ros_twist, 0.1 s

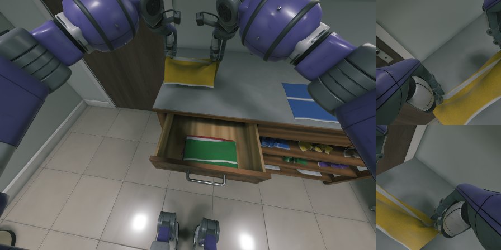R 696 -25 952, 2 0 -100, 100 4 2, 0, tips 14 47 121, 24 54 125, 4 56 125, -13 51 122. L 694 150 954, 1 0 -100, -100 10 -1, 0, tips 14 -47 121, 20 -58 126, 4 -57 125, -13 -51 122. Base. Head 8 56. Camera 177 10 1225, 55 8 -83, 14 -99 0

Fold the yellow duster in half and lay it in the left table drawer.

right_twist: {linear: {x: 0.000, y: 0.000, z: 0.000}, angular: {x: 0.00, y: 0.00, z: 0.00}}
right_gripper: {position: 0.000}
right_thumb: {thumb_x: 0.000, thumb_y: 0.000, thumb_z: 0.000}
right_index: {index_x: 0.000, index_y: 0.000, index_z: 0.000}
right_middle: {middle_x: 0.000, middle_y: 0.000, middle_z: 0.000}
right_ring: {ring_x: 0.000, ring_y: 0.000, ring_z: 0.000}
left_twist: {linear: {x: 0.000, y: 0.000, z: 0.000}, angular: {x: 0.00, y: 0.00, z: 0.00}}
left_gripper: {position: 0.000}
left_thumb: {thumb_x: 0.000, thumb_y: 0.000, thumb_z: 0.000}
left_index: {index_x: 0.000, index_y: 0.000, index_z: 0.000}
left_middle: {middle_x: 0.000, middle_y: 0.000, middle_z: 0.000}
left_ring: {ring_x: 0.000, ring_y: 0.000, ring_z: 0.000}
cmd_vel: {linear: {x: 0.000, y: 0.000}, angular: {z: 0.00}}
head: {pan: 0.00, tilt: 0.00}
